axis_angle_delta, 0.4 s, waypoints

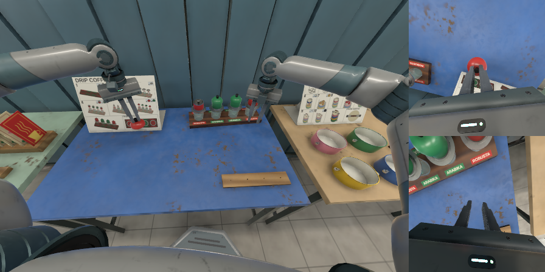R 660 -174 144, 0 0 -100, -29 -96 0, 31. L 550 369 190, -1 0 -100, -60 80 1, 14. Base. Head 7 49. Camera 134 10 597, 65 8 -75, 12 -99 0

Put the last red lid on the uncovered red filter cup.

right position: 0.0 0.0 0.0
left position: 11.4 -12.7 2.1; rotation: -0.06 -0.61 0.79 0.6; gripper: 0.0
base: 0.0 0.0 0.0
